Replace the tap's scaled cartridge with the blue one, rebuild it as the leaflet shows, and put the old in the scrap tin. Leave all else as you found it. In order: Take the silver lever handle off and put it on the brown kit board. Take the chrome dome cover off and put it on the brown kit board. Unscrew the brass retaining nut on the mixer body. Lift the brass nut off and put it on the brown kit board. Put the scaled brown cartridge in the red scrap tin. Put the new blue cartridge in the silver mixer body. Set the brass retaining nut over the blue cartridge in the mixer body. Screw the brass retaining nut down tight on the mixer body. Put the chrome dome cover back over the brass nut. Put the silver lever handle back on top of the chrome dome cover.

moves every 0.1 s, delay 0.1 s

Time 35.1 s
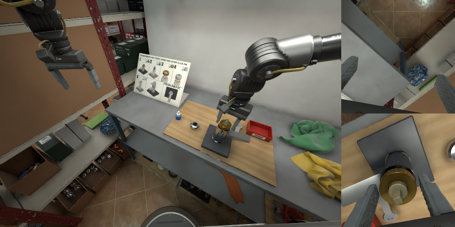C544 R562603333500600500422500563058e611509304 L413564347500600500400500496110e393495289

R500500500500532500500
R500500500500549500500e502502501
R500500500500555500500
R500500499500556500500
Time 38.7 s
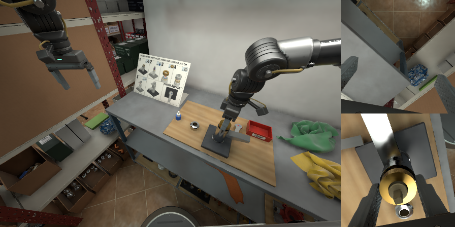C544 R562603333500600500456500410049e613515306 L413564347500600500400500496110e393495289

R500499500500442500500
R500499500500441500500
R500498500500442500500e499495498
R500498500500441500500
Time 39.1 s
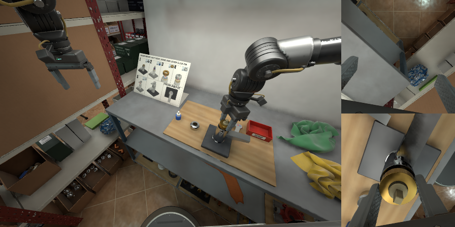C544 R562603333500600500525500403049e613513306 L413564347500600500400500496110e393495289

R500497500500442500500e499494497
R500497500500442501500
R500497500500442500500e499494497
R500497500500441500500
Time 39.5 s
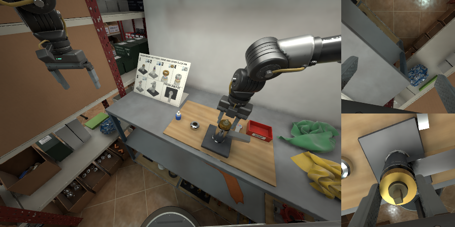C544 R562603333500600500588500452049e612511305 L413564347500600500400500496110e393495289

R500497500500441500500e497493498
R500497500500442500500
R500497500500442500500
R500497500500441501500e499495497
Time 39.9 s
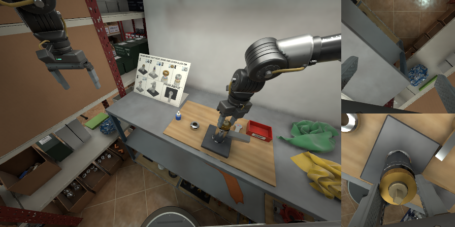C544 R562603333500600500595500531049e611510304 L413564347500600500400500496110e393495289

R500497500500441501500
R500497500500442500500e502501499
R500497500500441500500
R500497500500441500500
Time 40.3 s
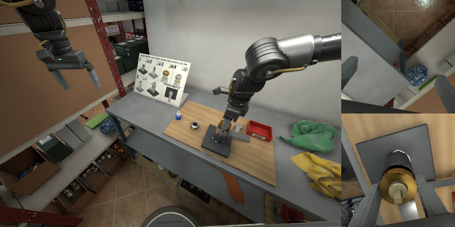C544 R562603333500600500533500595049e611510304 L413564347500600500400500496110e393495289

R500497500500441500500
R500497500500441500500
R500497500499442500500
R500497500499441500500e498494498
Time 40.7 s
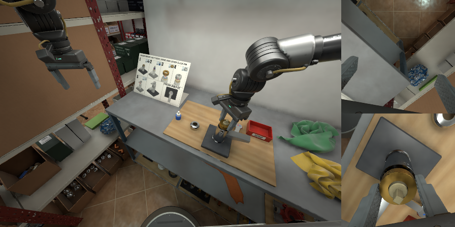C544 R562602333500600500453500588049e611509304 L413564347500600500400500496110e393495289

R500498499500441500500
R500500499500454500500
R500501499500475500500
hold
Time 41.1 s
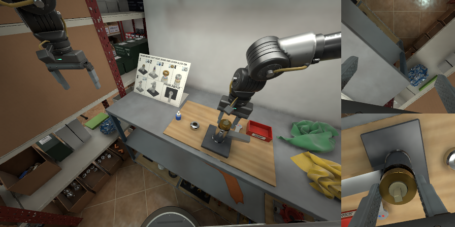C544 R562602333500600500410500544049e611508304 L413564347500600500400500496110e393495289

hold
hold
R500493500
R500486500
R500478500
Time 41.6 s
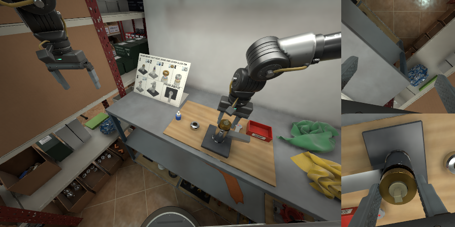C544 R562602333500600500410500544049e611508303 L413564347500600500400500496110e393495289

R500473501
R501473511500503500500e494485492
R503477523500506500500e488488498
R504490539500510500500
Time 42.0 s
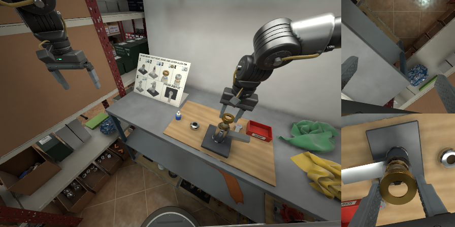C544 R562591336500600500411500546049e609502300 L413564348500600500400500496110e393495289

R505503549500512500500
R506518552500514500500
R506528549500515499500
R505538541501515499500
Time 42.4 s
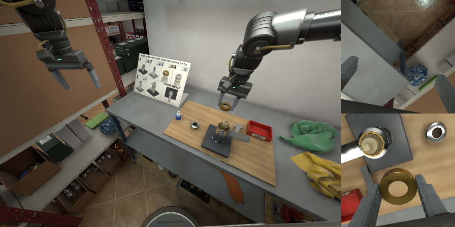C544 R564592352499600499419500558049e603505306 L413564347500600500400500496110e393495289

R504545533501514499500
R503552524501514500500
R502554517501514500500
R501552510501512500500
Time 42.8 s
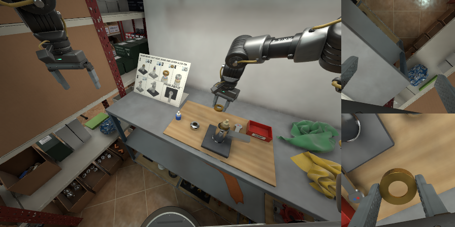C544 R565609366500600499432501574049e597518317 L413564347500600500400500496110e393495289

R501546505501508500500
R500536502501505500500
R500525500
R500513499
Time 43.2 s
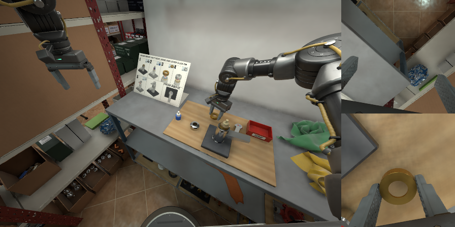C544 R566629369500600500443500582049e596532322 L413564347500600500400500496110e393495289

hold
hold
hold
R499503500
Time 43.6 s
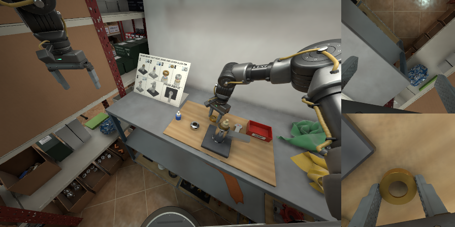C544 R566631369500600500443500582049e596533322 L413564347500600500400500496110e393495289

R500507500
R500508500
R500506500
R500503500
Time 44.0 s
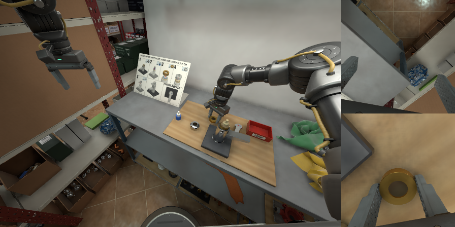C544 R566634369500600500443500582049e596535323 L413564347500600500400500496110e393495289

R500502500500500500520
hold
hold
hold
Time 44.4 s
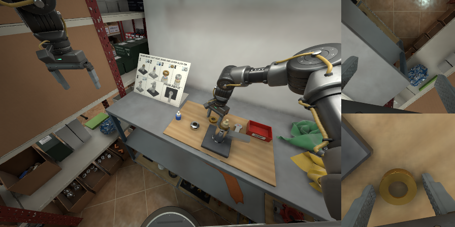C544 R566635370500600500443500582069e596535323 L413564347500600500400500496110e393495289

hold
hold
R500492499
R500482499500500500475
R500466499500502500500
